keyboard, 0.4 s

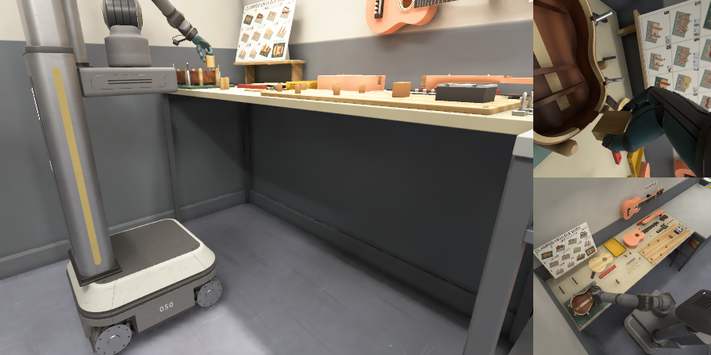R -267 -49 1558, 36 87 -33, 68 0 73, 26, tips 13 12 105, 13 64 105, 5 38 53. Base. Camera 877, 0 32 95, 100 1 0

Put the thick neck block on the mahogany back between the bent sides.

> a9 w9 e4 x15 thumb 1 3 0 index 1 -3 -1
